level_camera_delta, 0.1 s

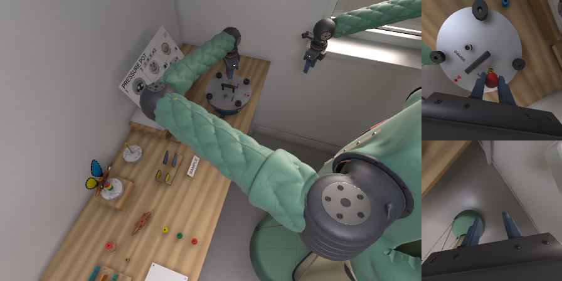R 448 897 927, -1 100 0, 71 1 71, 45. L 54 901 903, 0 100 0, -30 0 95, 26. Base. Camera 1073, -4 86 50, 100 4 0

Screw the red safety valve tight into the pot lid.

R500500500500500500500 L510512502500497500475 B500500500
